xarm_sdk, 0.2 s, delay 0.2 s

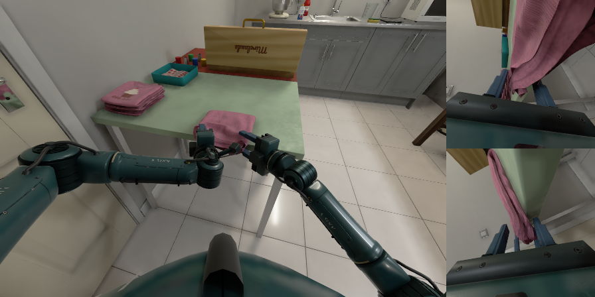R 540 -64 819, 79 59 -16, -23 5 -97, 50. L 572 71 822, 96 18 -22, -23 6 -97, 50. Base. Head 0 43. Camera 112 0 1189, 73 0 -68, 0 -100 0
right.set_servo_cartesian([540.2, -63.8, 819.2, -99.2, 10.0, -54.6])
right.set_gripper_position(384)
left.set_servo_cartesian([572.2, 70.6, 822.5, -102.8, 6.0, -80.5])
left.set_gripper_position(389)
base.move(0.0, 0.0, 0.0)
head.move(-0.1, 43.1)

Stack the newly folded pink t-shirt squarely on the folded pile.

right.set_servo_cartesian([539.0, -64.5, 817.4, -99.2, 10.0, -54.5])
right.set_gripper_position(338)
left.set_servo_cartesian([571.4, 69.5, 820.4, -102.7, 6.0, -80.4])
left.set_gripper_position(343)
base.move(0.1, 0.0, 0.0)
